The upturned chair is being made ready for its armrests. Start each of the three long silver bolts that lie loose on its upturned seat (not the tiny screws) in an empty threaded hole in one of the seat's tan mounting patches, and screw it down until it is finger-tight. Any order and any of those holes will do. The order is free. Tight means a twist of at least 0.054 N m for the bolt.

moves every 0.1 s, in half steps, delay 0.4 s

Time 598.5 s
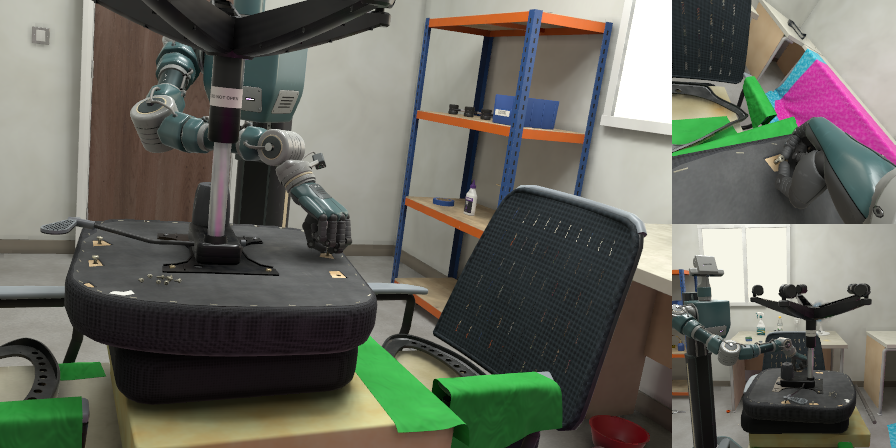C512 R505582563507600495583492444000t517535606i519552607m507545575r490541566l478540559e409536619

Rt497499500i504502500
Rt493501500i507499500
Rt491502500i507497500
Rt494502500i504497500
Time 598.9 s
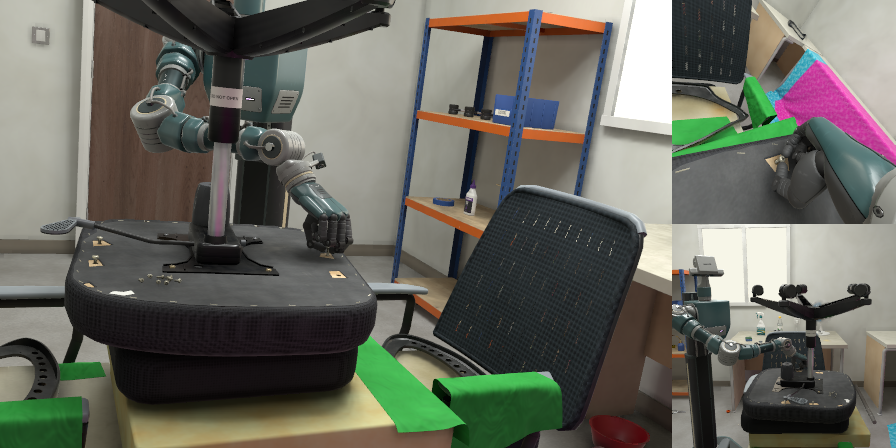C512 R505582563507600495583491445005t518531606i519557607m507545575r490541566l478540559e409536619

Rt499503500i500495500
Rt503505499i497494499
Rt504506499i496493498
Rt504504499i497496498
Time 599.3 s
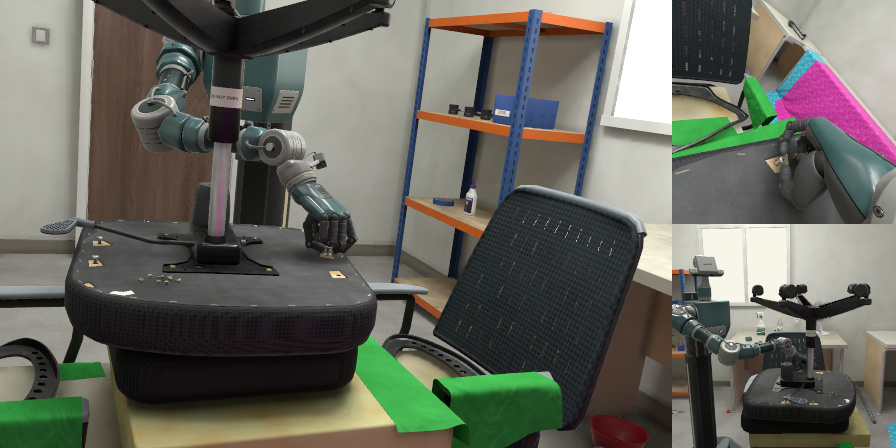C512 R505582563507600495583491445002t509533606i527555608m507545575r490541566l478540559e409536619

hold
Rt504501499
R498500504i498498498
Rt504501499i497498498
